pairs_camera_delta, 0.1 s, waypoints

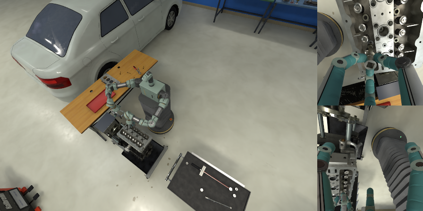R -501 83 1723, 22 43 87, 74 -66 14, 142, tips 0 -82 146, 71 41 147, -71 41 147. L -343 252 1659, -1 62 79, -26 76 -60, 17, tips 0 17 146, 13 -9 145, -14 -9 145. Base. Camera 2515, -9 -49 -87

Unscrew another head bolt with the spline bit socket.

R: position x=+0 y=+1 z=+0 rotation rx=+0.1 ry=+0.0 rz=-0.3 thumb thumb_x=+0 thumb_y=-1 thumb_z=-1 index index_x=-1 index_y=+0 index_z=+0 | L: position x=-1 y=-16 z=-18 rotation rx=+0.1 ry=+0.1 rz=+0.1 grip=-15 thumb thumb_x=+0 thumb_y=-19 thumb_z=-10 index index_x=-21 index_y=+14 index_z=-15 middle middle_x=+21 middle_y=+13 middle_z=-14 | base forward=+0 left=+0 turn_left=+0.0
